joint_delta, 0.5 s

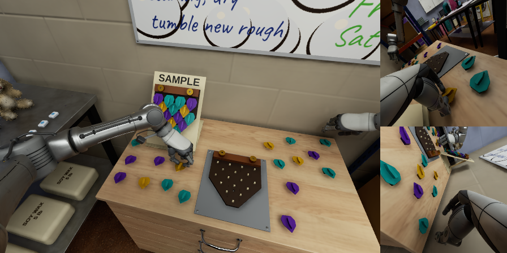R joints 78 68 -135 59 34 48 18, 726 -527 81, 50 -4 -86, 19 98 7, 29, tips 13 19 134, 16 82 136, 7 47 80, -11 44 71. L joints 49 42 -56 100 96 -67 -51, 554 80 22, -6 -4 -100, 28 96 -6, 5, tips 17 -35 122, 19 -66 124, 7 -47 80, -11 -44 71. Torso joints 727. Base. Camera 139 6 629, 72 7 -69, 9 -100 0

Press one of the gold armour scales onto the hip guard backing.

R500500500499500501501527t496479501i499523500m500501499r500500500 L499500499499498501499499t500500500i500500500m500500500r500500500 B500500500
